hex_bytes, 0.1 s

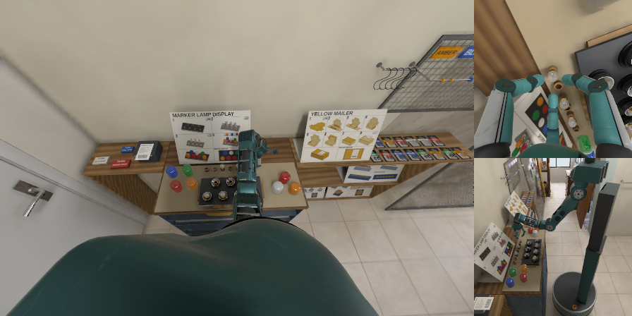R 98 709 473, 0 100 0, -74 0 -67, 36, tips 0 -26 152, 22 13 152, -23 13 152. Base. Head 25 55. Camera 801, 0 82 57, 100 0 0

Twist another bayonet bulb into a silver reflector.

800802889800800800C20800800800800800800800800800800800800800800
